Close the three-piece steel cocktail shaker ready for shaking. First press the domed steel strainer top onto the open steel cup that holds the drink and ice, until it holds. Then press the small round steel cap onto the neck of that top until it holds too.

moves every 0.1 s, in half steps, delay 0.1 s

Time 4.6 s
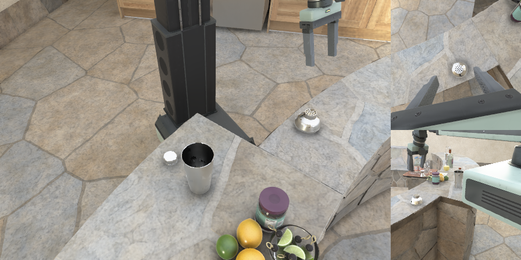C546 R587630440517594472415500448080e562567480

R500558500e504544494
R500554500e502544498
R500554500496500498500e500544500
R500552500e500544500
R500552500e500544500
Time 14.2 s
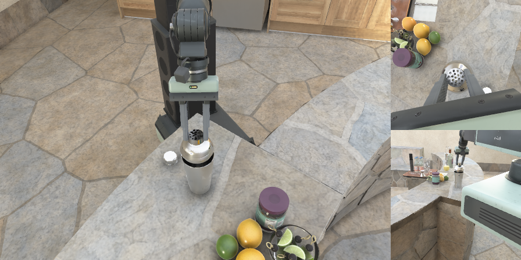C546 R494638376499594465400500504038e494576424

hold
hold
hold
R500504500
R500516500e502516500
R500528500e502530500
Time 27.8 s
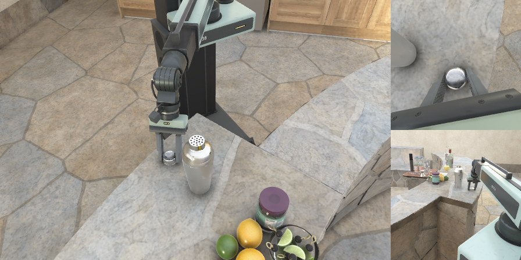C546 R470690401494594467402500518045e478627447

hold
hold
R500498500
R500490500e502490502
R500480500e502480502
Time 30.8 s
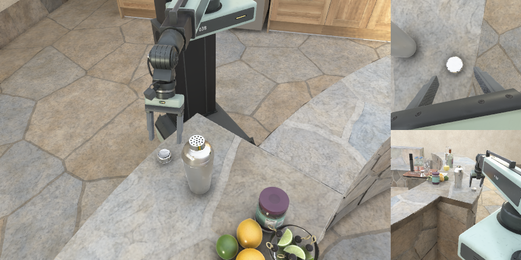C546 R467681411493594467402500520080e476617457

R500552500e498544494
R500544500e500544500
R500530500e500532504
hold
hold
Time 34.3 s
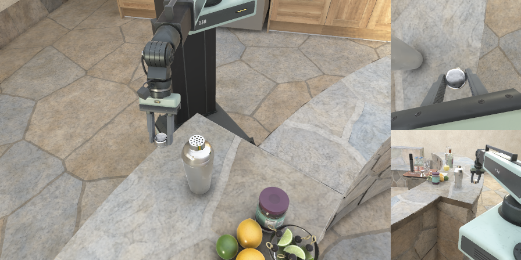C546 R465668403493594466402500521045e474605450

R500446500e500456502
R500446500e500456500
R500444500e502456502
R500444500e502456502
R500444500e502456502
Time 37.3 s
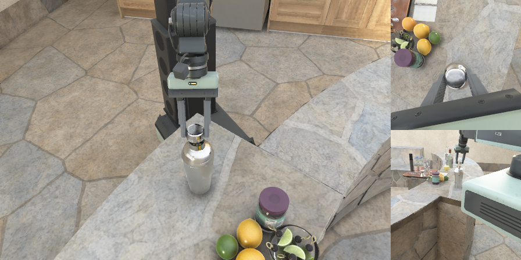C546 R494635375499594467400500504045e495572422

hold
hold
hold
hold
R500504500
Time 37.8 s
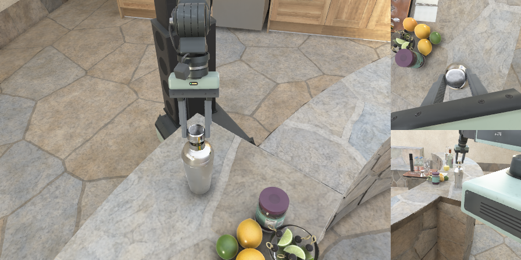C546 R494635375499594467400500504044e495572422

R500518500e500518498
R500532500e500532498
R500538500e500538498
R500534500e500532498
R500518500
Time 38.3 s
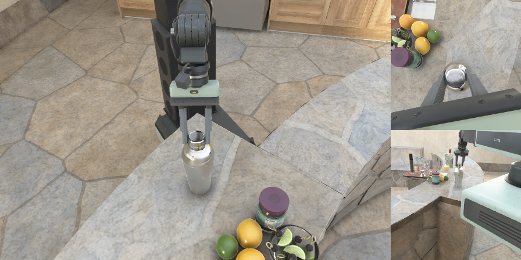C546 R494643375499594467400500504044e495579422

hold
hold
hold
hold
R500504500
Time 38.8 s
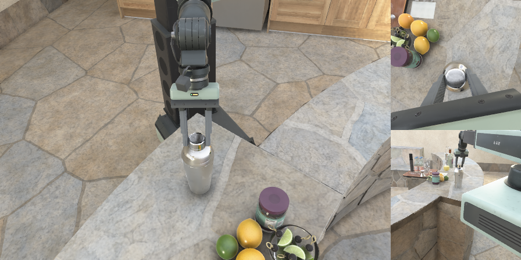C546 R494643375499594466400500504044e495580422

R500506500
hold
hold
hold
R500502498
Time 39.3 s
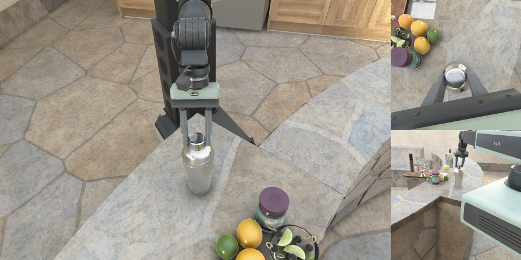C546 R494643375499594465400500505044e495580423

R498496498e500490494
R500490500e500486494
hold
R500494502
hold
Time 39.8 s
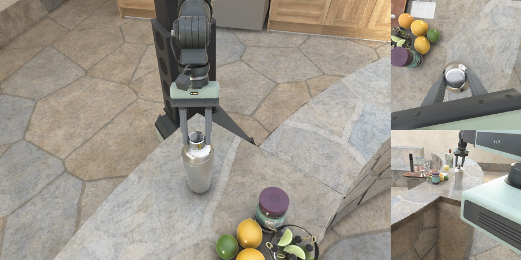C546 R494642375499594467400500504044e495579422

hold
hold
hold
hold
R500502500
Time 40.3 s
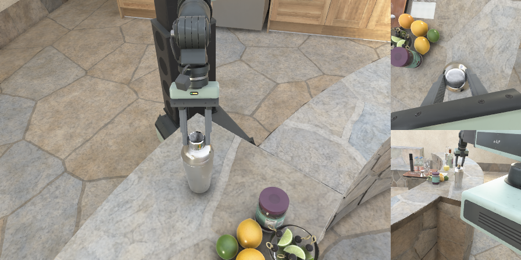C546 R494642375499594467400500504044e495579422

R500506502
R500508502
hold
R500500500
hold
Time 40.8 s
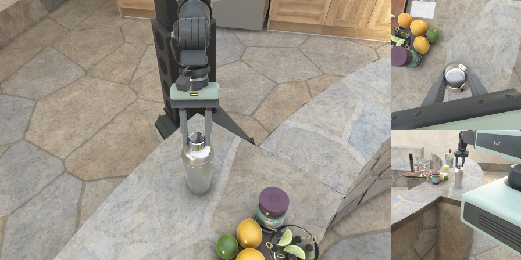C546 R494643375499594467400500504044e495580422

hold
R500500498502500500535
hold
hold
hold
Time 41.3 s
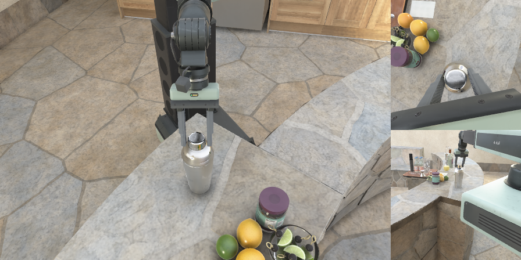C546 R494643375499594467400500504080e495580422

hold
hold
R500500506500500500530
R500500518
R502500534
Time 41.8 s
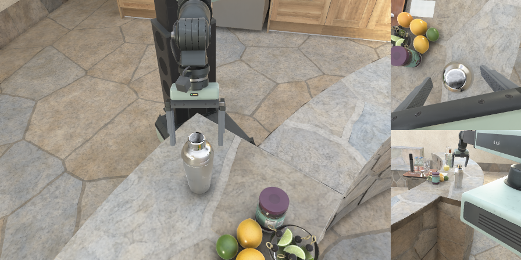C546 R494643377499595467400500504109e495580423

R502500548
R505500562
R505500574
R505500576
R505500572
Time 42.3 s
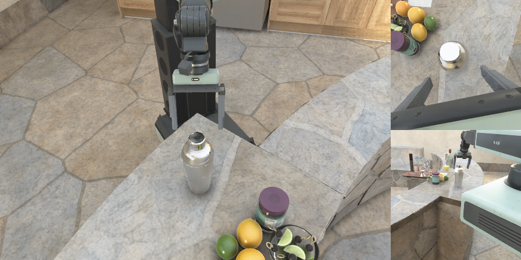C546 R495643394499594467400500504109e496580441

R503500562
R502500548
R502502532
hold
R500500502
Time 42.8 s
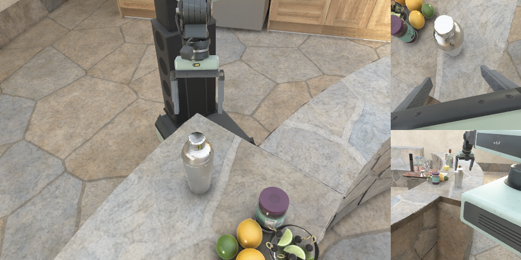C546 R495643405499594467400500504109e496580452

hold
hold
hold
R500500500
hold
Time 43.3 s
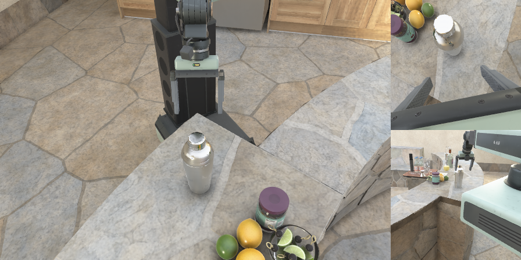C546 R495643405499594467400500504109e496580452

hold
hold
hold
hold
hold
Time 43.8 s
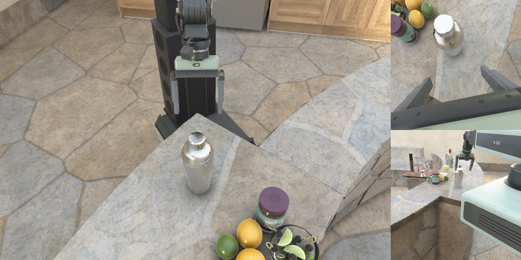C546 R495643405499595467400500504109e496580452

hold
hold
hold
hold
hold
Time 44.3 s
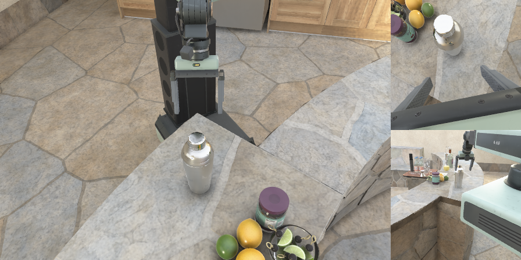C546 R495643405499595467400500504109e496580452

done
